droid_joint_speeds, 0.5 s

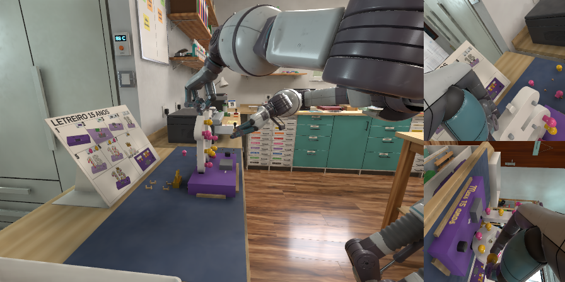R joints 101 66 -78 135 26 -38 -5, 692 -140 144, 85 -7 -51, 15 98 11, 5, tips 21 40 152, 24 75 154, 9 56 78. L joints 130 31 -85 94 74 -70 42, 822 -23 250, 1 0 -100, -91 42 -1, 0, tips 29 -54 100, 27 -53 151, 8 -55 93. Torso joints 387. Base. Camera 683 716 354, 12 -96 -27, -99 -13 0

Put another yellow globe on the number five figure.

[-0.07, -0.34, 0.02, -0.18, -0.51, 0.07, -0.24, 1.00, 0.000, 0.000, 0.000, 0.000, 0.000, 0.000, 0.000, 0.000, 0.000, 0.00, 0.00, 0.00, 0.01, 0.00, 0.00, 0.01, 1.00, 0.000, 0.000, 0.000, 0.000, 0.000, 0.000, 0.000, 0.000, 0.000, 0.000, 0.000, 0.000, 0.000]
